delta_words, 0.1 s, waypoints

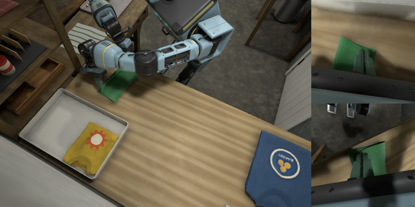R -110 936 788, 37 91 -20, 76 -42 -50, 3. L -253 934 585, 17 87 -47, -84 38 40, 2. Base. Camera 991, 4 89 46, 100 -4 0

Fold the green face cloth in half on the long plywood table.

R right 10 up 22 near 7 tipaway 0 close 3 L right 10 up 22 near 8 tipaway 0 close 2 B500500500
